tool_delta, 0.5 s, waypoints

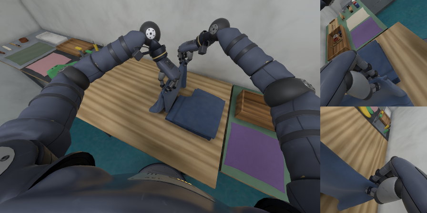R 125 379 543, 1 99 14, -87 -6 48, 2, tips 18 35 124, 22 52 126, 2 51 127, -13 47 122, -28 49 109. L 29 380 345, -10 99 -6, -87 -6 49, 2, tips 13 -31 124, 21 -47 125, 4 -48 126, -13 -48 122, -28 -49 110. Base. Head 12 56. Camera 599, 0 83 56, 100 0 0

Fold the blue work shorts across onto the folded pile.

R502453512495500501498t502540480i496474487m503485491r500500500l500501500 L500452511496500500499t507463482i498521489m501512493r500502500l500500500 B500500500
